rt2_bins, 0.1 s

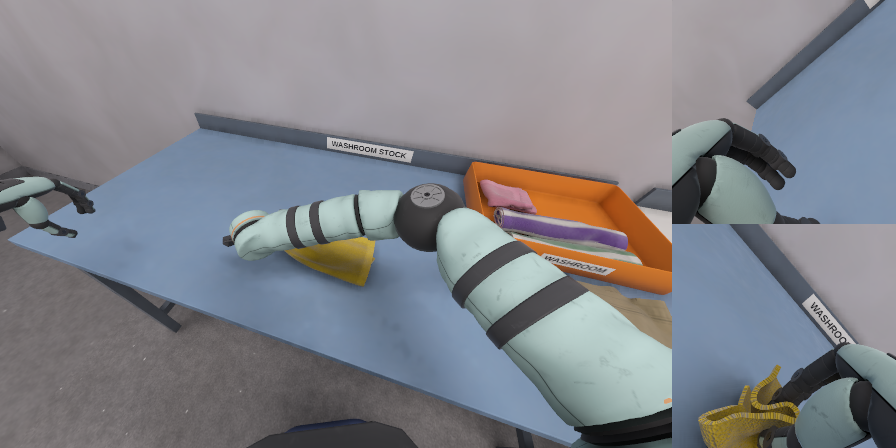R 597 76 840, 23 -7 -97, 93 -29 24, 16, tips 10 28 105, 18 45 104, 4 67 105. L 500 402 1013, 18 0 -98, -98 1 -18, 36, tips 13 -15 105, 17 -63 105, 3 -63 105. Base. Head -6 34. Camera 190 -6 1296, 68 -8 -73, -10 -100 2

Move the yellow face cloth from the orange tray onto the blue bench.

0 128 129 127 128 128 128 251 128 128 128 128 128 128 128 128 128 128 128 128 128 128 128 141 128 128 128 128 128 128 128 128 128 128 128 128 128 128
